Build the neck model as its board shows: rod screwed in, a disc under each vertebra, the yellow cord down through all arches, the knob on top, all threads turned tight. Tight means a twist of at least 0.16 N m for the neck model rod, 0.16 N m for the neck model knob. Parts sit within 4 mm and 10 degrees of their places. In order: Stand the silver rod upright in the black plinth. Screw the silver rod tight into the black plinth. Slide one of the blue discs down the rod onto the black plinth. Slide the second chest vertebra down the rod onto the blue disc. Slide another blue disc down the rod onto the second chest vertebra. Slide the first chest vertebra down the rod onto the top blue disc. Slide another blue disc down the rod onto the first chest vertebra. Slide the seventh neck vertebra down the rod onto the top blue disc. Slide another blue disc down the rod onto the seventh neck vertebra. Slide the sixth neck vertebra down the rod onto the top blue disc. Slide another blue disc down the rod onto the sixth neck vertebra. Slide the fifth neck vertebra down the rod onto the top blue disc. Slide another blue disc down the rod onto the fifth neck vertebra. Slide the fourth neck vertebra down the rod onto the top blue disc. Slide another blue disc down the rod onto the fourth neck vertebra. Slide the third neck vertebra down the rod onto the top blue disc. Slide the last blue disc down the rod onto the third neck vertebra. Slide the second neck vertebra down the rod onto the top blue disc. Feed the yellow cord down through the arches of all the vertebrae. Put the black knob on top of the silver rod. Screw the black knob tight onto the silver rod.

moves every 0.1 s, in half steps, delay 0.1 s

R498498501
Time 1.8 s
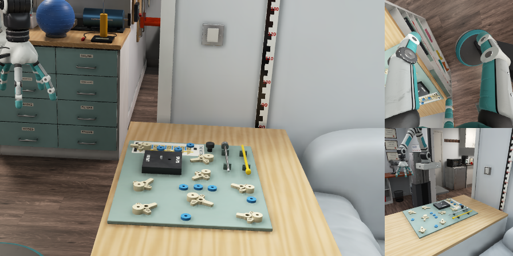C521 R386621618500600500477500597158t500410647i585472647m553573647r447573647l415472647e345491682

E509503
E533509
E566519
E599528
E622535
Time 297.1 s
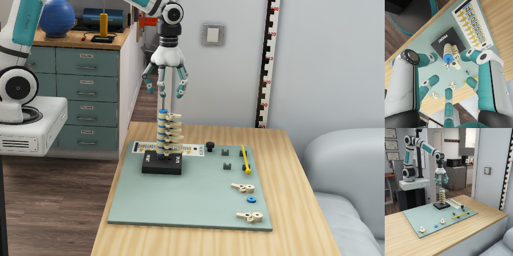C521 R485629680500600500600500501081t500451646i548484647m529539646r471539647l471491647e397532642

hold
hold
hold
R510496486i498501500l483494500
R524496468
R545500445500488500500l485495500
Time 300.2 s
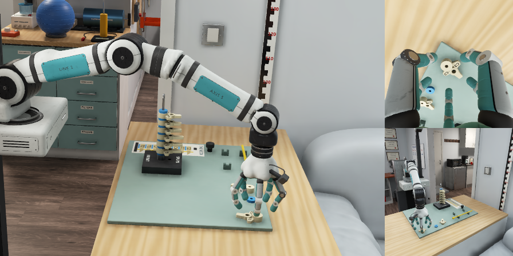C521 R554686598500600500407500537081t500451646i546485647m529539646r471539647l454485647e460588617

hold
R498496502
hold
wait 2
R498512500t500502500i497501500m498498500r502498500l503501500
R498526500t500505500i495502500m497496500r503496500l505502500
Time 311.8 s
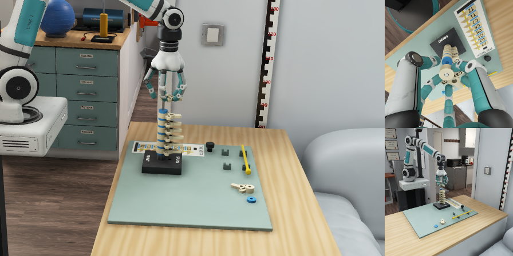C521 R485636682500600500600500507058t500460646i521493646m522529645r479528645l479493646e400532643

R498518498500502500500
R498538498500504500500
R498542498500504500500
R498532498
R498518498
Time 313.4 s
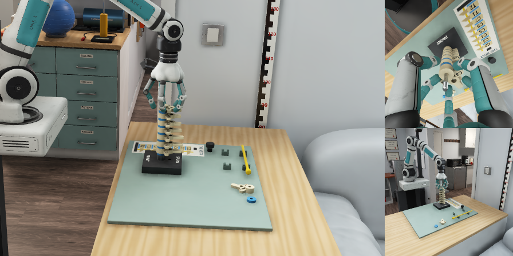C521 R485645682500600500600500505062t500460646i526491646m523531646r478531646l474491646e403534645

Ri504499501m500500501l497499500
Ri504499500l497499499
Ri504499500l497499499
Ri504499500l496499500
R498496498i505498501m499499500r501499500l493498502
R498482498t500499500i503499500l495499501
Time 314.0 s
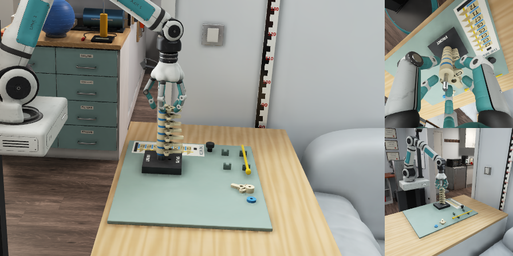C521 R485645682500600500600500505062t500459646i532490646m523531647r477532647l470490645e403534645

R500462496t500503499i497501499m496495498r503495498l502501499
R502430494t500500501i502500500m500500499r500499500l498500500
R508414488i501500500l499500500
R536452467500496500500t500502500i497501499m498497499r502497499l503501499
R567508443500492500500t500501500i502499501m501501501r499501501l498499501
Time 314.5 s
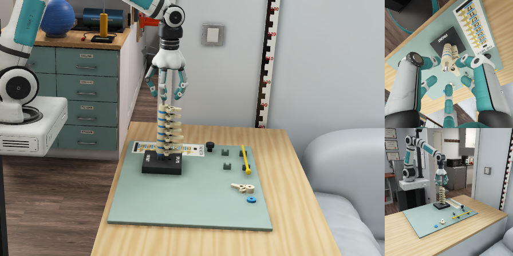C521 R487630680500600500600500505059t500460647i534489646m521530646r479529646l466489646e400532643

R585546433500490500500t500503500
R585558431500490500500t500501500i503499501r498502501l497499501
R581560431500490500500
R581560431500490498500
R581560431498490498500
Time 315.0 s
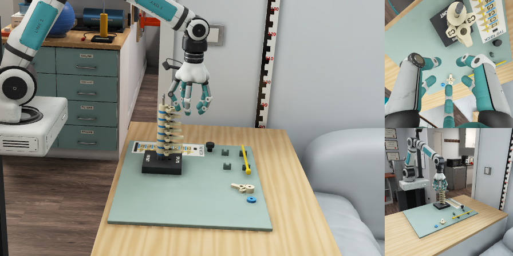C521 R509643663499600501599501514059t500462646i535489647m522530647r478530647l465488647e420541642

R581560431498490498500
R581560433500490498500
R581560433500492498500
R581560431500492498500
R581560431500490498500
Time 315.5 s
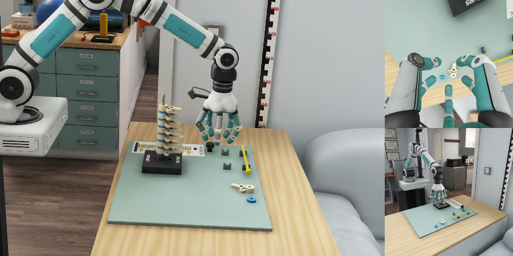C521 R529658647499600500598501522059t500462646i535489647m522530647r478530647l465488647e438553639

R581560433500490498500
R579562435500490498500
R567572443498492498500
R551578457498494498500
R528564476
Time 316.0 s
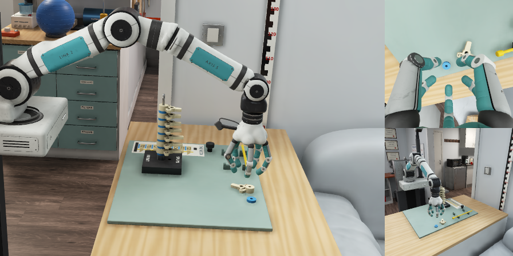C521 R552678628499600500595501531059t500462646i535489647m522530647r478530647l465488647e458581631

R510542490
R500518498
R498504500
hold
hold
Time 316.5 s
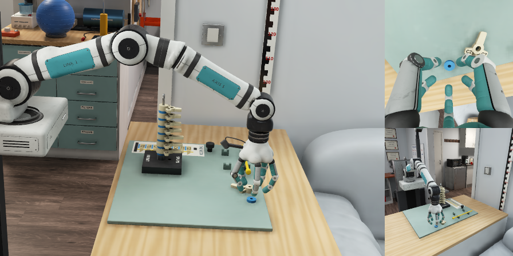C521 R554686626500600500595501531059t500462646i535489647m522530647r478530647l465488647e460585630

hold
R496512500t500501500i498501500m499498500r502498500l502501500
R496526500t500504500i495502500m497496500r504495500l505502500
R496536498
R498534498t500504500i495501500m497496500r504495500l505502500
R498526498t500504500i495501500m497496500r504495500l505502500
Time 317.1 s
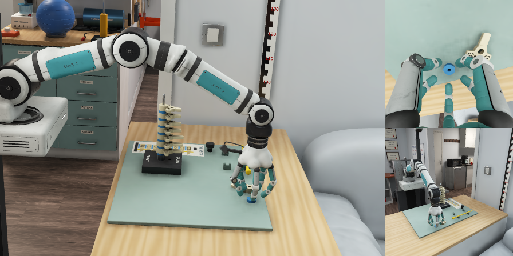C521 R554692626499600500595501531050t500466646i531490647m520527647r481526647l469490647e461588630

R498518500t500504500i495501500m497496500r504495500l505502500
Rt500504501i495502500m497496500r504495500l506501500
Rt500504500i495502500m497496500r504495500l506501500
Rt500505500i495502500m497496500r504495500l506501500
Rt500506500i495502500m497496500r504495500l506502500
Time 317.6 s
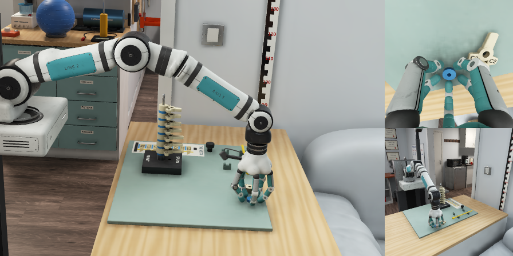C521 R554696626500600500595500531036t500472647i525492647m516521647r486519647l476492647e462590630

Rt500505500i495502500m497496500r504495500l506502500
Rt500505500i495502500m497496500r504495500l506502500
Rt500505500i497501500m497495500r504495500l506502500
Rt500505500i499500499m496495500r500499499l501501499
Rt500501499i497501498m498498499r502497498l503501498
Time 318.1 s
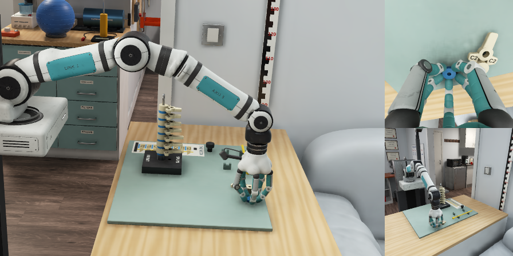C521 R554695626500600500595500531024t500479647i521493648m513517648r490515648l482494648e462590630

Rt500501499i495501498m498498498r503496498l504502498
R496504498
Ri496501499
hold
hold
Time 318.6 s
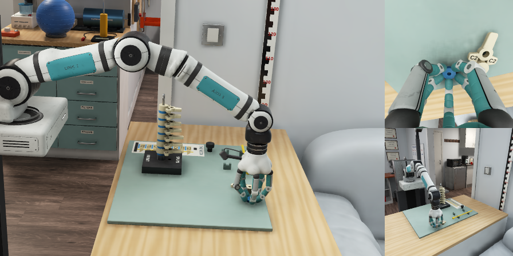C521 R554695626500600500595500531023t500479647i521493648m512516647r490514648l482494648e462590630

R496488498
R496470500
R494438502r502497498
R484418510
R458412529500504500500r502497498l504501498
R431420549500508500500i498501499
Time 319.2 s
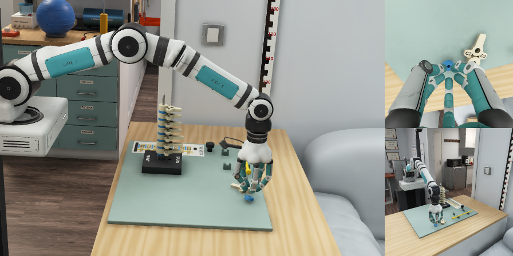C521 R552682628500600500595500531019t500480646i518494647m511515646r491512646l485495647e456577632

R421426559500510500500t500501500i499500500r500499500l501500500
R447456537t500504500i496501500m498497500r502497500l504501500
R482486512r502497501l503501501
R500502498t500505500i496502500m498497500r503497500l504502500
Rt500505500i496502500m497497500r503496500l505502500
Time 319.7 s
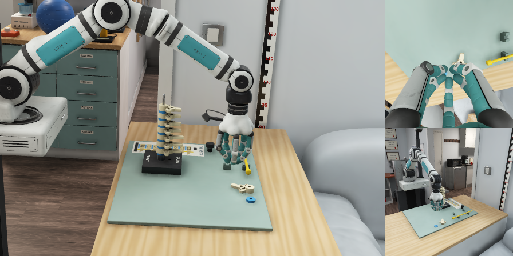C521 R540670638500600499597500526013t500484646i514495646m509513646r493509647l488496647e448563636

Rt500505500i496502500m497497500r503495501l505502500
Rt500505500i495501500m497496500r504494502l506502500
Rt500505500i495501500m497496500r504494501l507503501
R500500496t500500499i501499499m500500499r501498499l503501500
R508504490t500496499i505498499m502503499r495506496l494498497
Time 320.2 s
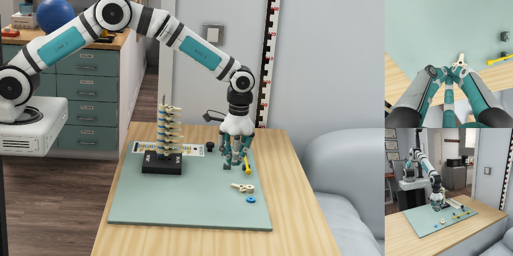C521 R540670638500600500597500526007t500488648i511497648m508510648r495508652l491497650e448564635

R520510480500498500500t500492499i508497499m504506499r495506495l488496498
R541520465500494500500t500490499i510497499m505508499r489513498l487496497
R555532455500492500500t500489500i512496500m506509500r491511499l487496499
R553550457502494498500t500489500i512496500m507510500r491511500l488497499
R538560467502494498500t500489500i512496501m507510501r493510500l488497500
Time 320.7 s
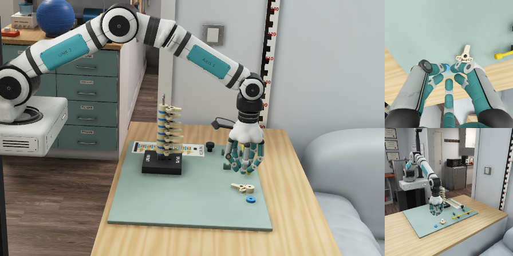C521 R548675631499600500596501529028t500477647i520493646m513517646r487518647l480493647e454573633

R518550480t500489500i512496501m507510500r493510500l488497500
R506532492t500492500
R500512498l495498500
R498502500r498502500
Rm501501500
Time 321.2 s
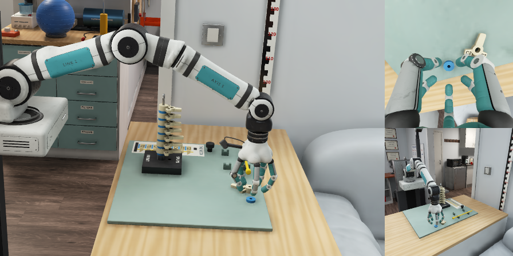C521 R554686626500600500595500532057t500463647i535488647m521529646r479530647l465489647e460584630

hold
R498500498t500503500i497501500m499499500r502498500l502501500
R496512498t500505500i494502500m497496500r503495500l505502500
R496526498t500505500r503495500
R496534500t500505500i494502500m497496500r503495500l505502500
R498534500t500505500i494502500m497496500r504495500l505502500
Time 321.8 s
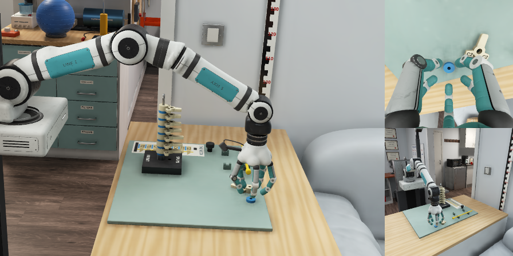C521 R554690626500600500595500532049t500467647i531490647m519527646r481526647l469490647e461586630

R498526498t500505500i494502500m497496500r504496500l505501500
R498516498t500505500i494502499m497496500r504495499l505501500
Rt500505500i494502499m497496500r504495499l505501500
R498500500t500505500i494502500m497496500r503495500l505502500
Rt500505500i495502500m497496500r503496500l505502500
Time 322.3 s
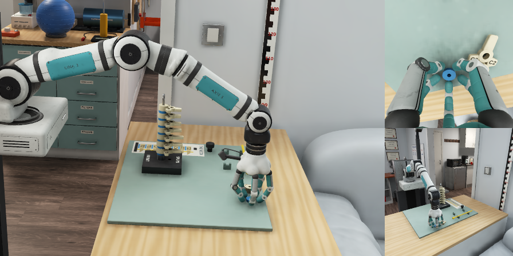C521 R554696626500600500595500532036t500474647i523492647m516522647r485520646l475492647e461589630

Rt500505500i495502500m497496500r503496500l505502500
Rt500505500i495502500m497496500r503496500l505502500
Rt500505500i499500500m497496500r501500500l505502500
Rt500502499i498501499m499499499r501498499l502501499
Ri497501498r502498498
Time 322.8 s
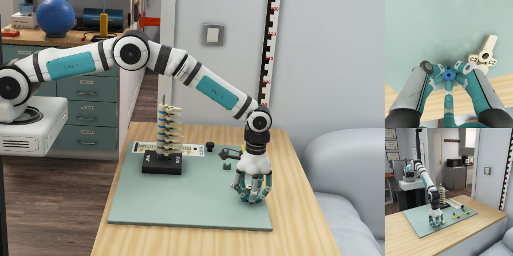C521 R554695627500600500595500532025t500480648i519494648m513517647r488517647l481494648e461589630

Rm499499498
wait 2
R496486498
R496468498
R494438502
R484416510500502500500
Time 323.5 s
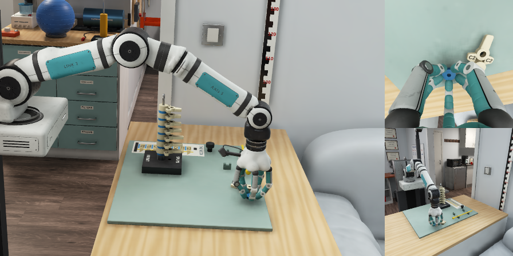C521 R553691626500600500595500532026t500480647i518494647m513518646r488517647l480494647e461587630

R460412529500506500500
R433420549500508500500
R419426561500510500500
R415428565500510502500
R415430565500510502500
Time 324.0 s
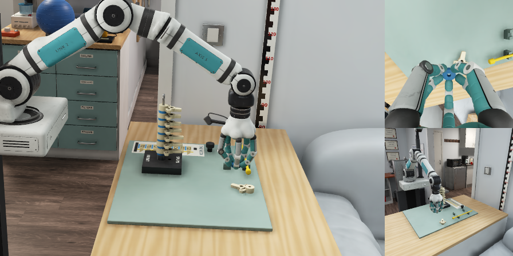C521 R537668640501600500597499525026t500480647i518494647m513518646r488517647l480494647e445560636

R415432563500512502500
R415430561500512502500
R415430563500510502500
R415430563502510500500
R415432563502510500500
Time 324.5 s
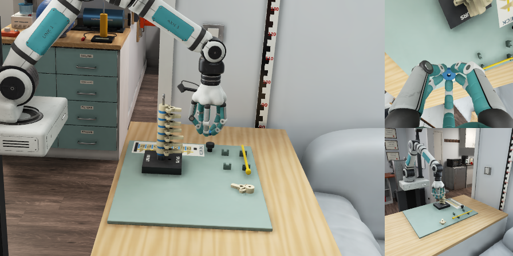C521 R516652655501600499599500516026t500480647i518494647m513518646r488517647l480494647e428545641

R415430563500510502500
R417430563500510502500
R417430563502512502500
R417432561502510502500
R423444557500510502500
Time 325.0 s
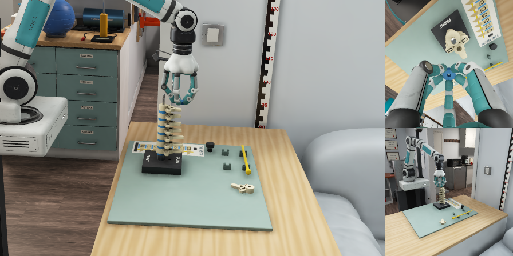C521 R492632674501600500600499505026t500480647i518494647m513518646r488517647l480494647e401533642

R435462549500508502500
R460494531
R480516514502502500500
R494518502
R498504498
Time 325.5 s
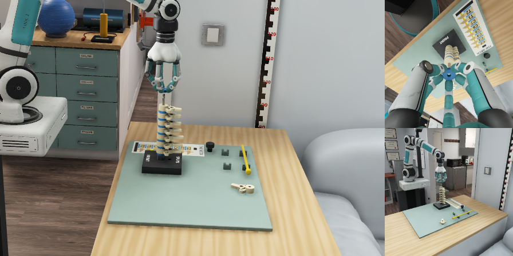C521 R482630682501600500600499501026t500480647i518494647m513518646r488517647l480494647e395531642

R498498498500500502500
R498498498
hold
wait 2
R500500498
hold
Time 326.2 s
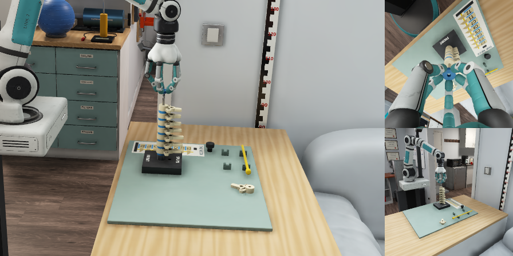C521 R482630682500600500600500501026t500480647i518494647m513518646r488517647l480494647e396531642

R500500498
hold
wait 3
R496500498
R496504498
R498506498
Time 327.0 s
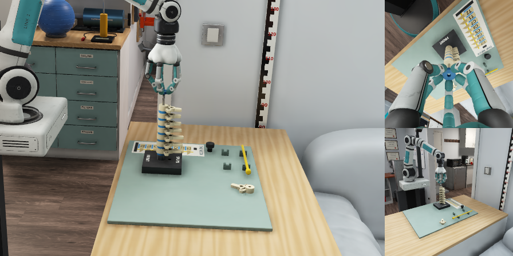C521 R482631682500600500600500501026t500480647i518494647m513518646r488517647l480494647e396532642

R498506496
R498508496
R498510498
R498510498
R498510498
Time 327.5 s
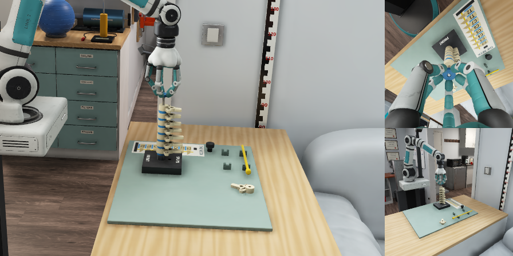C521 R482634682500600500600500501026t500480647i518494647m513518646r488517647l480494647e397532643

R498510498
R498506498
hold
hold
R498510498
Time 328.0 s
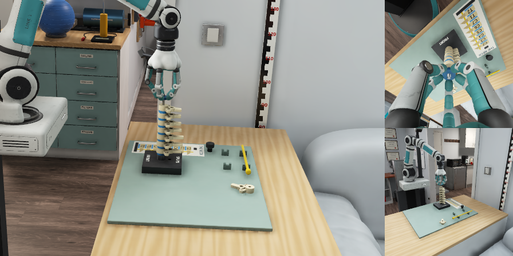C521 R482636682500600500600500501026t500480647i518494647m513518646r488517647l480494647e398532643

R498520498
R498522498
R498518498
R496510498
hold
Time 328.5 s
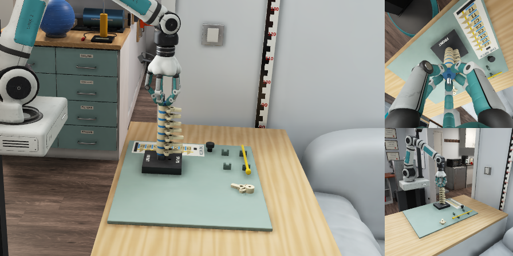C521 R482641682500600500600500501026t500480647i518494647m513518646r488517647l480494647e400532644

hold
R498498498i498500499m500499500r501498499
R498500498t500501500i499500500r500499500l501500500
Rt500499500i501500500m500501500r500501500l499500500
R498494498m500501500
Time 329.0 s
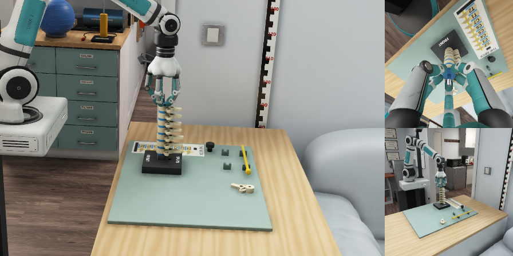C521 R482641682500600500600500501027t500480647i519494647m513518647r487517647l480494647e400532644

R498478498t500498500i501500500m501501500r499501500l499500500
R502462496500498498500i501499500m501501500r499501500l498499500
R520446490500482498500t500496500i504498500m502503500r498502500l497499500
R544444483500462500500t500493500i507497500m504506500r496505500l494498500
R574484473500440502500t500491500i510497500m506508500r495507500l491497500
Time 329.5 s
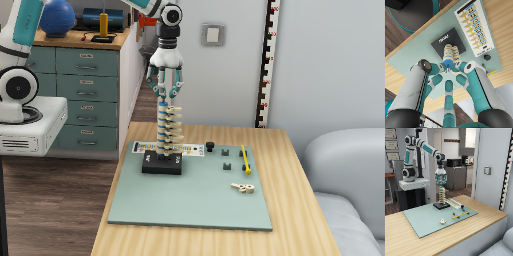C521 R485632681501600500599499510032t500477647i521493647m514520646r486519647l478493647e398532643

R598534465500422500500t500489500i511497500m507509500r493509500l489496500
R609558462500414500500t500489500i512496500m508510500r493510500l489496500
R607558461500410500500t500489500i512496500m508510500r493510500l489496500
R601558459500410498500t500489500i512496500m508510500r493510500l489496500
R597560457500410498500t500489500i511496500m507509500r493509500l489496500
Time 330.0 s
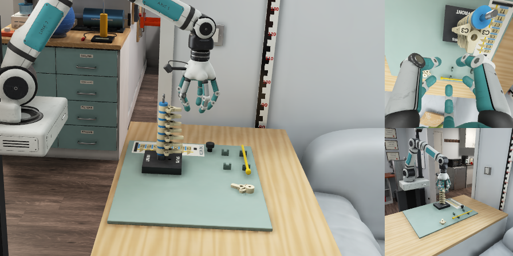C521 R512642672499600500566501575064t500461647i537488647m524533646r477532647l463488647e419540646

R591558455500408498500m504506500
R583560453500408498500m501502500
R575560449500408498500
R569560447500408498500
R563558445502408498500
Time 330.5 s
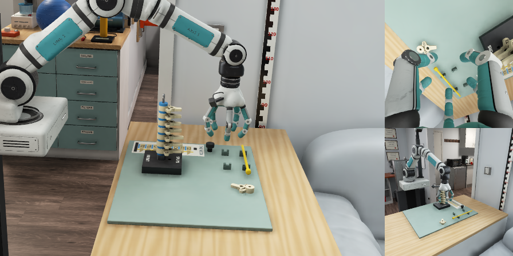C521 R537660658499600500478500598081t500451647i546485647m529540646r471539647l454485647e444559644

R557558445502408498500
R553562445500408496500
R549574447500416496500
R541582455500428498500
R524570472500454498500
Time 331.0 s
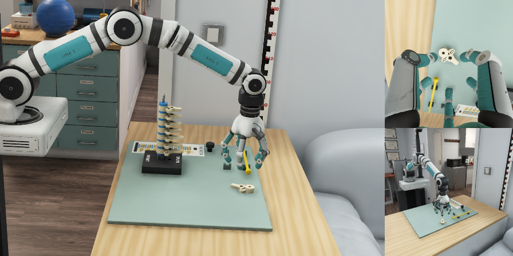C521 R551679644499600500415499553081t500451647i546485647m529539647r471539647l454485647e457578639

R508548488500482498500
R498522496500496498500
hold
hold
R498512500t500503500i498501500m499499500r502498500l502501500
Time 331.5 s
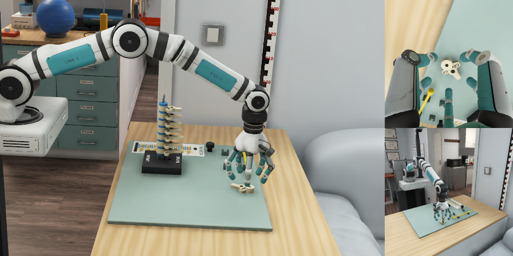C521 R552686643500600500411500546081t500451647i546485647m529539647r471539647l454485647e459582638

R500526498t500506500i495502500m497496500r504495500l505502500
R500536498
R500534498t500506500i495502500m497496500r503495500l505502500
R498526498t500506500i495502500m497496500r503495500l505502500
R496516498t500506500i495502500m497496500r504495500l505502500
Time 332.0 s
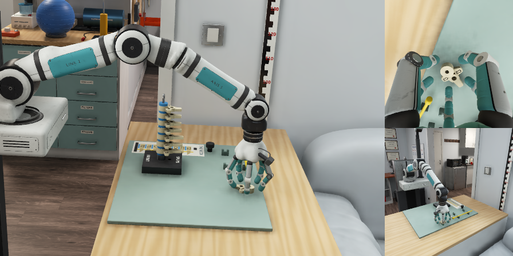C521 R553694643500600500411500546067t500459647i540487647m525535647r475533647l460487647e461587638

R498506498t500506500i494502500m497496500r504495500l505502500
Rt500506500i494502500m497496500r504495500l505501500
Rt500506500i494502500m497496500r504495500l505501500
Rt500506500i494502500m497496500r504495500l505501500
Rt500506500i494502500m497496500r504495500l505502500
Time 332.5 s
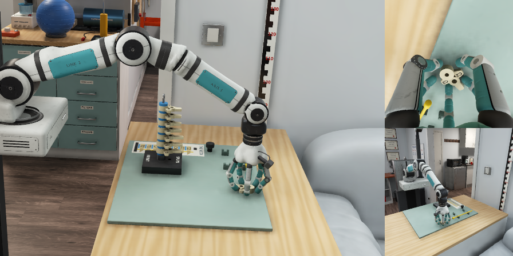C521 R553695643500600500411500546051t500469647i532490647m521529647r481526647l467489647e461587638

Rt500506500i494502500m497496500r504495500l505502500
Rt500506500i494502500m497496500r504495500l505502500
Rt500501499i494502499m499499500r501498499l505502499
Ri494502500l505502500
Ri499500500l505501500
